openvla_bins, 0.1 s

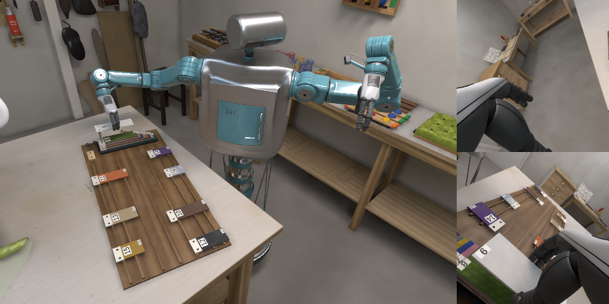R -535 -131 1488, -6 80 59, 48 54 -69, 52, tips 15 12 125, 22 79 125, 5 79 125. L 419 -111 1015, -6 80 59, 23 -57 79, 96, tips 15 12 123, 21 -106 124, 4 -106 125. Base. Camera 937, 5 -81 -59

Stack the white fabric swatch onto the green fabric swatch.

128 130 129 128 128 128 100 128 128 128 128 128 128 128 128 128 128 128 128 128 128 128 255 128 128 128 128 128 128 128 128 128 128 128 128
